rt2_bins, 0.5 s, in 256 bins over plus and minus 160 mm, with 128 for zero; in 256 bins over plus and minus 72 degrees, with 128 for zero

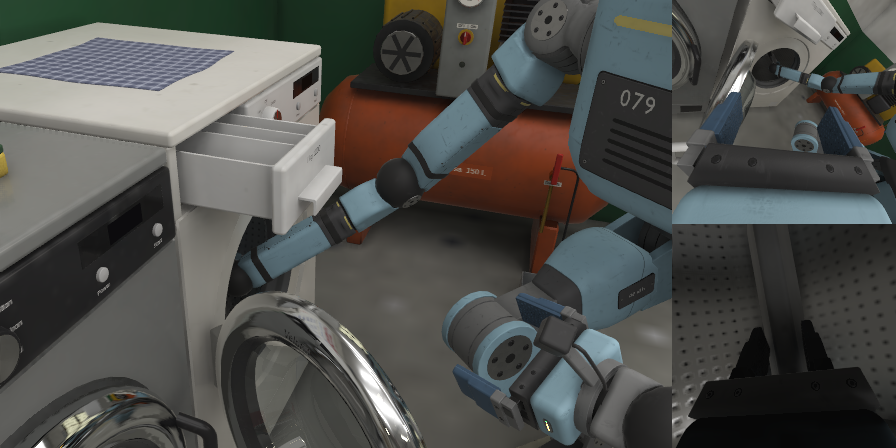R 537 -761 344, 1 -94 -33, -37 -31 87, 42. L 488 100 723, 17 -98 -14, -88 -21 43, 94. Camera 872 441 1112, -43 -77 -47, -88 46 4

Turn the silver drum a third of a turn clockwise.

0 147 147 97 148 107 128 165 128 128 128 128 128 128 0
